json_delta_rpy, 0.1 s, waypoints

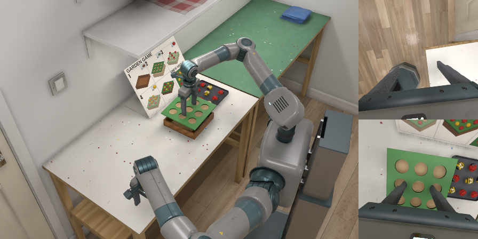R 563 -264 95, 2 -4 -100, -20 -98 4, 83. L 446 411 172, 0 0 -100, 97 -24 0, 128. Base. Camera 26 1073 1390, 29 -66 -69, -92 -39 -2

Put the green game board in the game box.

{"right": {"position": {"x": -0.7, "y": 0.7, "z": -23.4}, "rotation": {"roll": -0.1, "pitch": 0.0, "yaw": 0.0}, "grip": 0.55}, "left": {"position": {"x": 0.1, "y": 0.3, "z": -0.4}, "rotation": {"roll": 0.1, "pitch": -0.2, "yaw": 0.0}}, "base": {"forward": -0.1, "left": 1.0, "turn_left": 0.0}}
